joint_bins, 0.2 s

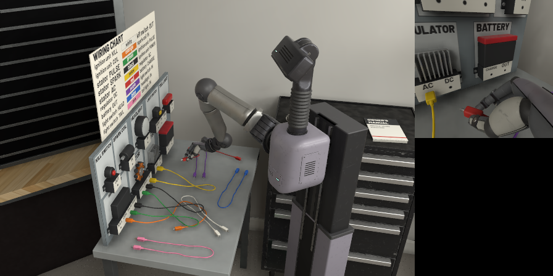R joints 131 45 -56 126 -29 73 80, 255 -515 87, 74 0 -68, 1 -100 1, 1, tips 12 29 104, 13 49 105, 6 37 53, -8 36 47. Torso joints 789. Base. Camera 836 1043 1122, -35 -80 -49, -91 40 -1

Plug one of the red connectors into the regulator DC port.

127 119 165 122 216 102 110 0 128 128 128 128 128 128 128 128 128 128 128 128 128 128 128 128
